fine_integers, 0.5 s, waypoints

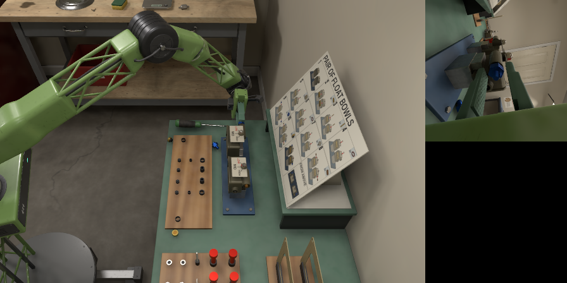R 942 34 992, -28 -96 0, 8 -2 100, 32. Base. Camera 596 -762 1866, 19 64 -75, 96 -28 1
94190,3411,99183,15667,-1615,-2861,3239,0,0,0

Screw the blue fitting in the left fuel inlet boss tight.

94199,3405,99210,15623,-1963,-2514,1556,-3,0,-3
